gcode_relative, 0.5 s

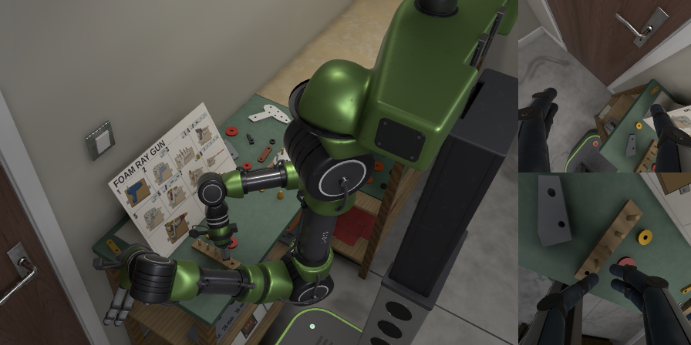R 379 118 67, 3 -22 -97, 68 -71 19, 15, tips 0 -17 145, 12 15 147, -12 16 146. L 421 460 287, 45 21 -87, 61 -78 13, 126, tips 0 75 145, 12 -74 147, -12 -74 147. Base. Camera -132 779 1281, 36 -58 -73, -83 -55 3

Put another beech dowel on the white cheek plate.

T1 G91 G1 X-0.3 Y1.5 Z-0.5 A0.0 B-0.1 C0.2 S14.7
